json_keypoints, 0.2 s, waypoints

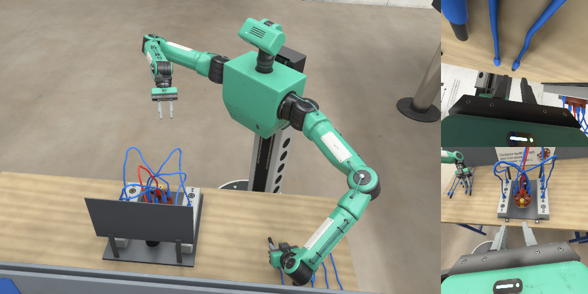R 466 -183 314, 43 60 -67, 81 -59 0, 34. L 467 469 52, -44 -70 -57, 85 -53 -1, 28. Base. Camera 1185 821 1219, -55 -51 -66, -71 71 4
{"right": {"points": [413.5, -255.1, 394.8, 443.8, -167.4, 314.0, 487.4, -198.9, 314.1]}, "left": {"points": [519.5, 553.1, 120.3, 487.2, 456.7, 52.3, 446.3, 482.2, 52.6]}, "base": [0.0, 0.0, 0.000]}

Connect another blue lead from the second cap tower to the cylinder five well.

{"right": {"points": [413.6, -254.9, 394.7, 443.8, -167.2, 314.0, 487.5, -198.7, 314.0]}, "left": {"points": [517.7, 551.0, 110.0, 484.9, 454.4, 42.4, 444.2, 480.3, 42.3]}, "base": [-0.1, 0.0, 0.000]}
